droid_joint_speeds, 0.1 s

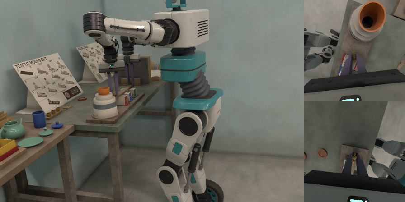R joints 73 15 -80 104 -105 99 163, 380 -9 91, 0 0 -100, -97 -23 0, 16. L joints 113 58 -126 131 -91 70 -163, 333 238 90, 0 0 -100, 80 60 0, 16. Torso joints 367. Base. Camera -534 1506 496, 44 -85 -29, -90 -44 -6

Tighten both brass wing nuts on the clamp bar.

[0.00, 0.00, 0.00, 0.00, 0.00, 0.00, 0.00, 0.62, 0.00, 0.00, 0.00, 0.00, 0.00, 0.00, 0.00, 0.62, 0.000, 0.000, 0.000, 0.00]
